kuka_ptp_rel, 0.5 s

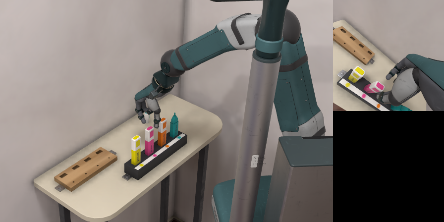R joints -43 15 115 24 0, 414 347 149, -14 -12 -98, 73 66 -19, 23, tips 15 21 124, 15 73 126, 7 44 74. Torso joints 574. Base. Camera -905 455 1083, 82 -10 -56, -10 -99 3

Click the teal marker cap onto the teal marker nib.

PTP_REL {A1 5.91, A2 6.71, A3 -10.82, A4 10.44, A5 33.55}
GRIP(23.7)
